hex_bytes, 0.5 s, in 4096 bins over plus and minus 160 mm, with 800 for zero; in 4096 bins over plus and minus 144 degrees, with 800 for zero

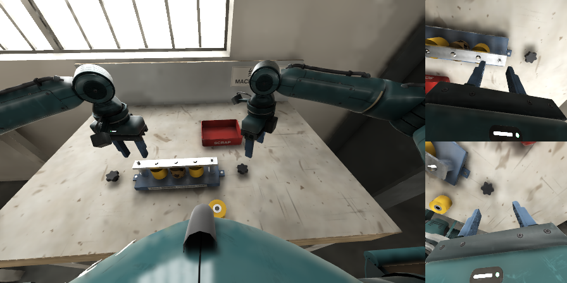R 135 328 312, 9 99 -6, 62 -1 78, 70. L -233 325 280, 0 100 -1, -100 0 3, 46. Base. Head -3 45. Camera 465, 0 70 71, 100 0 0

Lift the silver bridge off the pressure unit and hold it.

8008008008008008005D377747C804801803B03964800800800800800
